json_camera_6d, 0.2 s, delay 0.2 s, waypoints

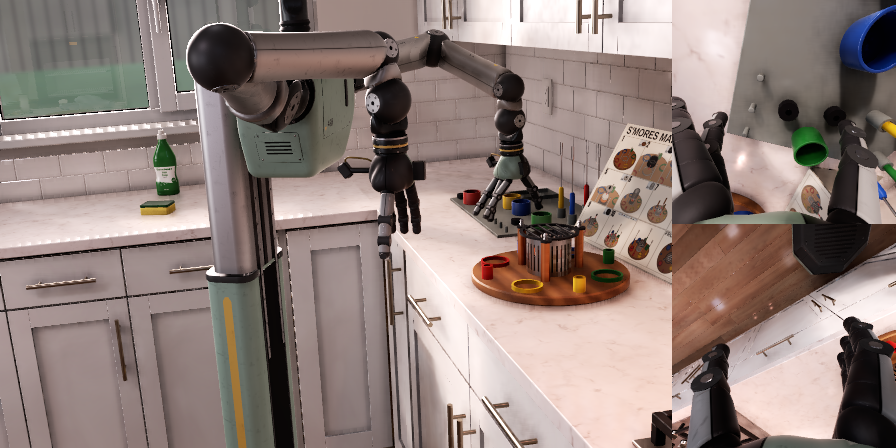R 101 21 1382, 6 96 26, 30 -26 92, 126, tips 0 -75 145, 23 74 147, 0 74 147, -23 74 147. L 460 -37 2063, 11 96 27, 91 -21 36, 126, tips 0 75 145, 23 -103 129, 0 -74 147, -23 -102 129. Base. Camera 573, -7 -96 -26
{"right": {"position": [0.101, 0.021, 1.382], "rotation": [-0.952, -0.017, 0.304, 0.298, -0.263, 0.918], "gripper": 0.126, "thumb": [0.000, -0.075, 0.145], "index": [0.023, 0.074, 0.147], "middle": [0.000, 0.074, 0.147], "ring": [-0.023, 0.074, 0.147]}, "left": {"position": [0.460, -0.037, 2.063], "rotation": [-0.404, -0.207, 0.891, 0.907, -0.212, 0.363], "gripper": 0.126, "thumb": [0.000, 0.075, 0.145], "index": [0.023, -0.103, 0.129], "middle": [0.000, -0.074, 0.147], "ring": [-0.023, -0.102, 0.129]}, "base": [0.000, 0.000, 0.000]}

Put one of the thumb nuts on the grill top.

{"right": {"position": [0.101, 0.022, 1.382], "rotation": [-0.952, -0.016, 0.304, 0.298, -0.263, 0.918], "gripper": 0.126, "thumb": [0.000, -0.075, 0.145], "index": [0.023, 0.074, 0.147], "middle": [0.000, 0.074, 0.147], "ring": [-0.023, 0.074, 0.147]}, "left": {"position": [0.463, -0.040, 2.064], "rotation": [-0.813, -0.099, 0.574, 0.577, -0.275, 0.770], "gripper": 0.103, "thumb": [0.000, 0.061, 0.144], "index": [0.023, -0.102, 0.129], "middle": [0.000, -0.058, 0.146], "ring": [-0.023, -0.102, 0.129]}, "base": [0.000, 0.000, -0.001]}
